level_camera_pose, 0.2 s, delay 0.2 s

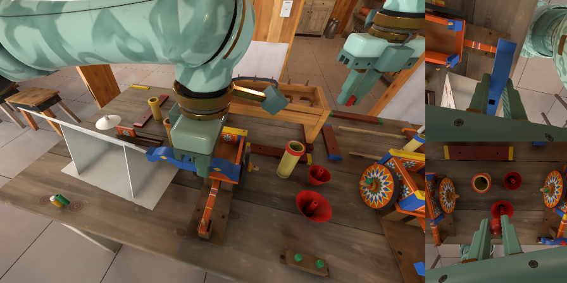R 302 201 334, 0 100 0, 100 0 -2, 17. L -12 242 186, -1 100 1, -26 1 -97, 19. Base. Head 0 45. Camera 548, 0 71 71, 100 0 0
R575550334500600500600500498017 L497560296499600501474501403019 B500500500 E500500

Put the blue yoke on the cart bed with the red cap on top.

R575550334500600500600500498000 L502581293500600501475501403000
